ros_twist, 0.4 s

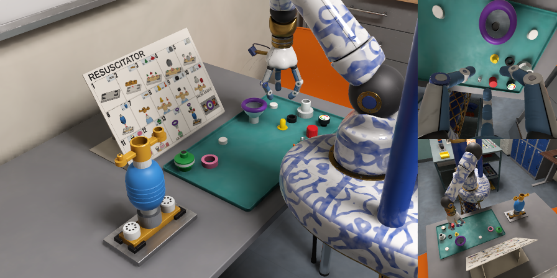R 420 -222 143, 0 0 -100, -34 -94 0, 52, tips 0 -34 147, 29 17 146, -29 17 147. Base. Camera -248 896 833, 54 -64 -55, -78 -63 -3

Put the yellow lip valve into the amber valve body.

twist: {linear: {x: 0.000, y: -0.051, z: -0.152}, angular: {x: 0.01, y: -0.01, z: 0.06}}
gripper: {position: 0.052}
thumb: {thumb_x: 0.000, thumb_y: 0.000, thumb_z: 0.000}
index: {index_x: 0.000, index_y: 0.000, index_z: 0.000}
middle: {middle_x: 0.000, middle_y: 0.000, middle_z: 0.000}
cmd_vel: {linear: {x: 0.000, y: 0.000}, angular: {z: 0.000}}
